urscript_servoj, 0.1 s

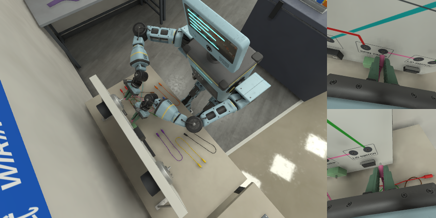R joints 114 55 -109 115 33 -58 82, 591 -263 151, 74 0 -67, 1 -100 0, 11. L joints 97 -3 -87 73 25 -79 82, 634 -86 148, 76 0 -65, 1 -100 1, 12. Torso joints 444. Base. Camera 648 297 1133, -21 -31 -93, -81 59 -1
servoj([1.9897, 0.9537, -1.8954, 2.0084, 0.5821, -1.0103, 1.4393]) # right
rq_move(229) # right
servoj([1.6916, -0.0553, -1.5135, 1.2697, 0.4424, -1.3734, 1.4249]) # left
rq_move(228) # left
set_torso([0.444])
set_base([0.000, 0.000, 0.0000])

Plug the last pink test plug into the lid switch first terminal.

servoj([1.9895, 0.9531, -1.8955, 2.0069, 0.5827, -1.0091, 1.4389]) # right
rq_move(255) # right
servoj([1.6928, -0.0647, -1.5079, 1.2299, 0.4450, -1.3479, 1.4058]) # left
rq_move(254) # left
